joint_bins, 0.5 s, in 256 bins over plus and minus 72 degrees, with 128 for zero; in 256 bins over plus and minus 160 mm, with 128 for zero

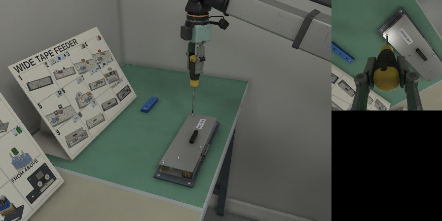R joints 14 103 170 170 0 -103 117, 805 -186 208, 0 0 -100, -76 65 0, 32. Torso joints 580. Base. Camera 578 673 561, 30 -81 -50, -94 -35 0

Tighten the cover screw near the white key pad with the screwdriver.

128 129 128 128 128 127 60 0 128 128 128 128
